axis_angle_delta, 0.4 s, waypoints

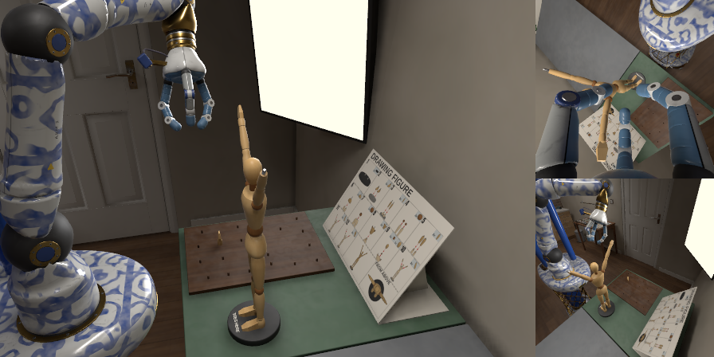R 344 164 504, -2 -53 -85, -8 85 -52, 40, tips 0 -29 146, 24 14 147, -24 14 146. Base. Camera 334 -671 828, 18 85 -49, 98 -21 -2

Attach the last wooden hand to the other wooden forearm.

position: 1.8 7.3 -12.8; rotation: 0.98 -0.12 -0.13 9.5; gripper: 4.4; thumb: 0.0 -0.2 0.0; index: 0.2 0.1 0.0; middle: -0.2 0.1 0.0
base: 0.0 0.0 0.0
